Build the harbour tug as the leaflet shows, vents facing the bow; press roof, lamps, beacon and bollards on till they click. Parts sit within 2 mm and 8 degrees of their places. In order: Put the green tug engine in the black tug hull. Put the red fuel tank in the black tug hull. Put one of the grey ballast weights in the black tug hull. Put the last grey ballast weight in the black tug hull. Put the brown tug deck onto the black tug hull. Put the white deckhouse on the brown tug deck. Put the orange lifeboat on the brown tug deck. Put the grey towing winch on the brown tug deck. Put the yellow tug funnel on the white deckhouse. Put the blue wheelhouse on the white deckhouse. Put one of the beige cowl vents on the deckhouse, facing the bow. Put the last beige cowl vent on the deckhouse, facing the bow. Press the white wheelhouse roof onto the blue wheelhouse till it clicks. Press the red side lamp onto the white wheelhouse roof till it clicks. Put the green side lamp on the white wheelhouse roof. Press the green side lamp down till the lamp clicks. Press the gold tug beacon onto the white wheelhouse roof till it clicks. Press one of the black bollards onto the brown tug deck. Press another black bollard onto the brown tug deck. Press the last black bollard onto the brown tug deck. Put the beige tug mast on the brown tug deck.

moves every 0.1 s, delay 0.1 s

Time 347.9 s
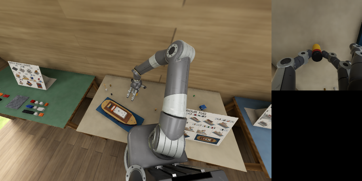C555 R501709393497600497439495421024t500475676i530601674m500523678r470602674e551568348

R500494499
hold
hold
hold
R497495496
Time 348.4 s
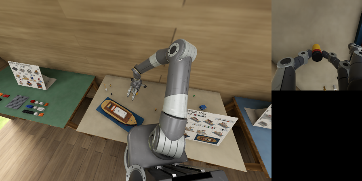C555 R502707393497600496439495421024t500476675i530599675m500523678r470599675e551566347

R493489490
R486484480500499499500
R479482470
R472479462499498500500
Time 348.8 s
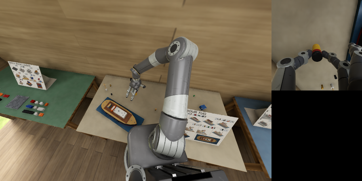C555 R498703388497600496440495420024t500475675i530599675m500523678r470599675e549562344

R468477455499497500500
R466476451500497500500
R464476449500497500500
R464478449499497500500e484480481
